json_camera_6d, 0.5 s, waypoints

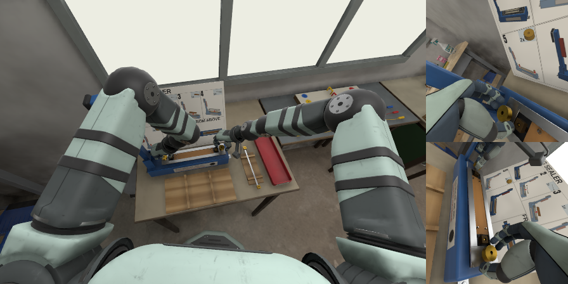R 41 22 760, -1 56 83, -83 -47 31, 32, tips 12 18 104, 20 64 105, 5 62 105, -8 34 51. L -209 60 735, -1 55 84, 99 10 -6, 31, tips 11 -17 104, 20 -61 105, 5 -61 105, -8 -33 51. Base. Head 4 57. Camera 757, 0 -54 -84
{"right": {"position": [0.041, 0.022, 0.760], "rotation": [-0.563, 0.684, -0.464, -0.826, -0.472, 0.307], "gripper": 0.032, "thumb": [0.012, 0.018, 0.104], "index": [0.020, 0.064, 0.105], "middle": [0.005, 0.062, 0.105], "ring": [-0.008, 0.034, 0.051]}, "left": {"position": [-0.209, 0.060, 0.735], "rotation": [0.115, -0.832, 0.543, 0.993, 0.100, -0.058], "gripper": 0.031, "thumb": [0.011, -0.017, 0.104], "index": [0.020, -0.061, 0.105], "middle": [0.005, -0.061, 0.105], "ring": [-0.008, -0.033, 0.051]}, "base": [0.000, 0.000, 0.000], "head": [0.069, 0.994]}

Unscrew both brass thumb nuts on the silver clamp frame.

{"right": {"position": [0.040, 0.021, 0.761], "rotation": [-0.998, -0.054, 0.028, 0.061, -0.836, 0.545], "gripper": 0.024, "thumb": [0.012, 0.022, 0.104], "index": [0.020, 0.057, 0.105], "middle": [0.005, 0.057, 0.105], "ring": [-0.008, 0.034, 0.055]}, "left": {"position": [-0.210, 0.061, 0.734], "rotation": [0.910, -0.351, 0.223, 0.416, 0.762, -0.497], "gripper": 0.025, "thumb": [0.012, -0.022, 0.104], "index": [0.020, -0.057, 0.105], "middle": [0.005, -0.057, 0.105], "ring": [-0.008, -0.033, 0.055]}, "base": [0.000, 0.000, 0.000], "head": [0.069, 0.994]}
